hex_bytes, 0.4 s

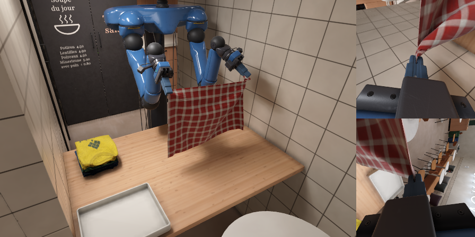R -37 388 855, 30 55 -78, 31 -83 -47, 2. L 346 387 1061, 63 56 -54, -16 77 61, 2. Base. Camera 829, 1 52 86, 100 -1 0

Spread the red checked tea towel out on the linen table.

8058017FF800800800FF87FB802802800800800FFF800674807
